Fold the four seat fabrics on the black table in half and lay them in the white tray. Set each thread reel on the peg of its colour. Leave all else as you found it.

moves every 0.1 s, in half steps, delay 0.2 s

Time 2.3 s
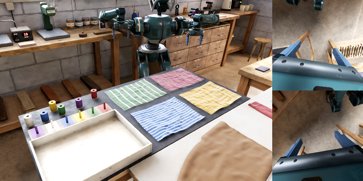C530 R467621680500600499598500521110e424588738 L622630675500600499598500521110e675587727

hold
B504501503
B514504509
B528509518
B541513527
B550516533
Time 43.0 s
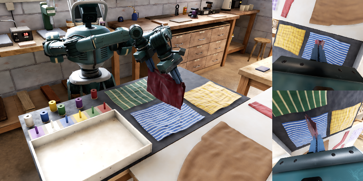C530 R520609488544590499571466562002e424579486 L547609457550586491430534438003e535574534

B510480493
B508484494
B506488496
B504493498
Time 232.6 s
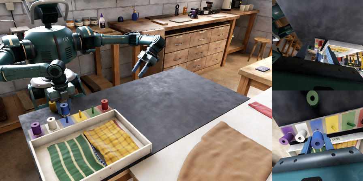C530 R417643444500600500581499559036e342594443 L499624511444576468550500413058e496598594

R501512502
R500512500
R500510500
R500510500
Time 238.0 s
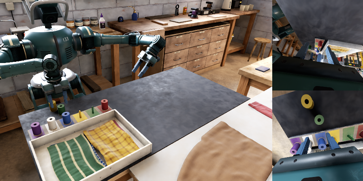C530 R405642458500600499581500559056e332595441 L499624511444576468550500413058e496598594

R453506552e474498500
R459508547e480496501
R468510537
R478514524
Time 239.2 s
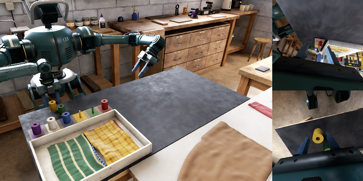C530 R388656477499600500581501559056e323601441 L499624511444576468550500413058e496598594

R500512500
hold
hold
R500500500500500500493
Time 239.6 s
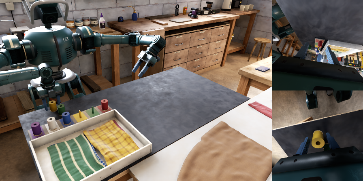C530 R388661476499600500581501559056e322604441 L499624511444576468550500413058e496598594

hold
hold
R500500500500500500493
hold
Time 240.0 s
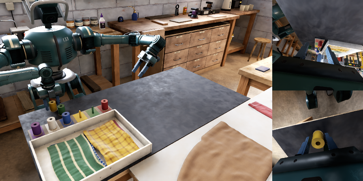C530 R388661476499600500581501559049e322604441 L499624511444576468550500413058e496598594

R500500500500500500493
hold
R500500500500500500493
hold
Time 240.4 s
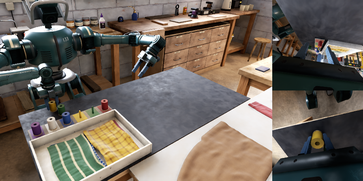C530 R388661476499600500581501559037e322604441 L499624511444576468550500413058e496598594

R500500500500500500493
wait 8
R500492500
R500482500502500499500
R500468500
R500456500
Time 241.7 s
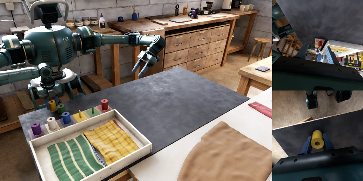C530 R388660477500600500581500559036e322604441 L499624511444576468550500413058e496598594

R500446500
R502442499
R506440495e506462501
R515444490
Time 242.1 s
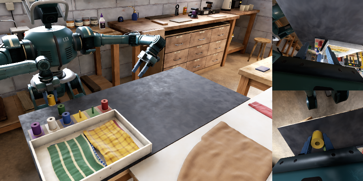C530 R388649477500600500581500559036e322599441 L499624511444576468550500413058e496598594

R530462486
R540482480
R551492473
R560494469
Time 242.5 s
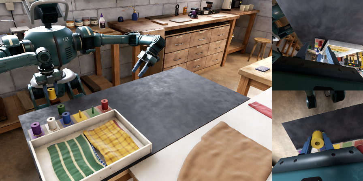C530 R393639474500600501581500559036e325593441 L499624511444576468550500413058e496598594

R567496465
R571500464
R571500464
R570500462
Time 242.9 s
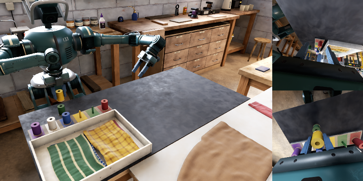C530 R406638467500600501581500559036e335592442 L499624511444576468550500413058e496598594

R567502465
R563506466
R554508471
R545508476
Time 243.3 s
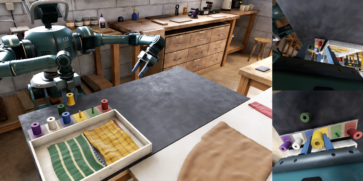C530 R421638459500600501581500559036e347593444 L499624511444576468550500413058e496598594

R533510483
R521512491
R509514495
R503514497
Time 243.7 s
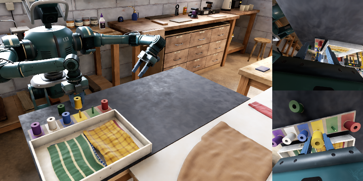C530 R430640454500600501581500559036e356593447 L499624511444576468550500413058e496598594

hold
hold
hold
R500502500
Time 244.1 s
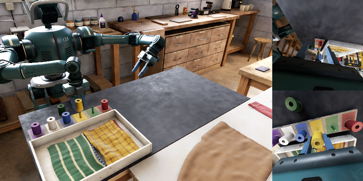C530 R431643454500600500581500559036e357594447 L499624511444576468550500413058e496598594

R500508500
R498512501
R498512501
R500510500
R500510500
